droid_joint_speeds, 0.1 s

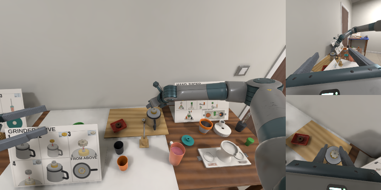R joints 82 56 -99 110 -135 54 59, 707 -306 176, 62 8 -78, 19 -98 5, 50. L joints 26 23 17 117 -77 90 -29, 540 197 401, 24 -97 -9, -97 -25 7, 128. Torso joints 866. Base. Camera 137 -31 726, 75 -28 -59, -35 -94 0

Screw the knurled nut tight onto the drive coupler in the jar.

[0.26, -0.29, -0.21, -0.40, 0.80, -0.04, -0.95, 0.61, -0.03, -0.01, 0.01, 0.00, 0.00, 0.00, -0.03, 0.00, 0.012, 0.000, 0.000, 0.00]
